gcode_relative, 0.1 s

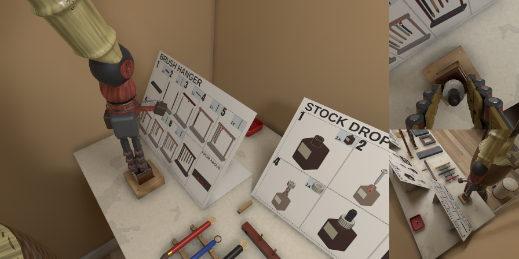R 416 222 108, 0 0 -100, -39 -92 0, 37. Base. Camera 345 -218 598, 36 64 -68, 86 -51 -2

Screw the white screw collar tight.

G91 G1 X0.7 Y-0.6 Z-0.1 A0.0 B-0.1 C2.8 S32.4
